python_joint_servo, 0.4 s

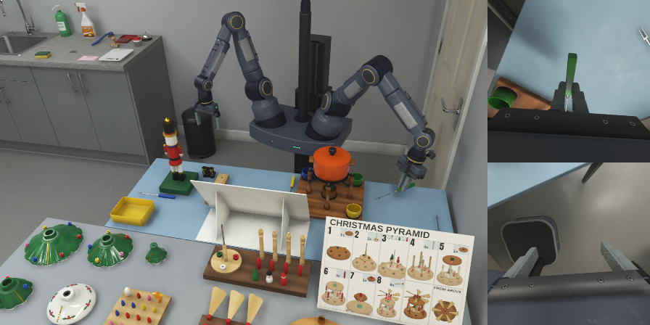R joints 10 1 -23 127 -24 43 -17, 271 -378 891, 0 0 -100, 0 -100 0, 110. L joints 34 30 -41 93 33 54 -128, 291 573 838, 20 -17 -97, 64 77 0, 11. Torso joints 476. Base. Camera 1690 723 1902, -69 -44 -58, -50 86 -6
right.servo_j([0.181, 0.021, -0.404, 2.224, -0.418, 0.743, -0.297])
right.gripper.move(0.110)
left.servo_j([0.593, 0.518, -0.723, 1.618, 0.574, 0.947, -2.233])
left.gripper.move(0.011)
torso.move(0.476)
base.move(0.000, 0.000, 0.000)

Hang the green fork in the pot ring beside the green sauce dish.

right.servo_j([0.183, 0.025, -0.405, 2.225, -0.416, 0.738, -0.300])
left.servo_j([0.020, 0.406, -1.178, 1.771, 0.369, 0.878, -1.220])
left.gripper.move(0.000)
torso.move(0.477)
